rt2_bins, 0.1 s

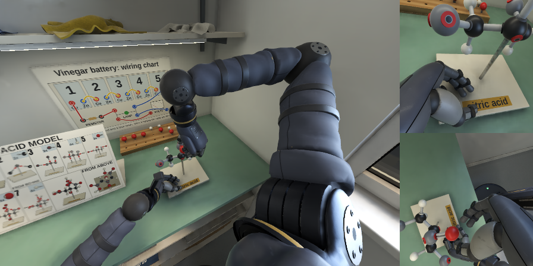R 384 -241 269, 56 9 -82, -75 -37 -55, 33, tips 15 22 125, 23 71 126, 6 70 126, -10 40 66, -21 39 60. L 419 -198 35, -25 -70 -67, -97 19 15, 21, tips 15 -28 124, 24 -65 126, 6 -63 123, -10 -40 66, -21 -39 59. Base. Head -42 38. Camera 110 -55 584, 59 -53 -62, -67 -74 0

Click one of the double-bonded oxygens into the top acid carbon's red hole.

0 130 131 131 146 133 115 191 128 131 128 128 125 128 128 127 128 128 128 128 128 128 128 128 128 128 128 128 128 161 128 128 128 128 128 128 128 128 128 128 128 128 128 128 128 128 128 128 128 128
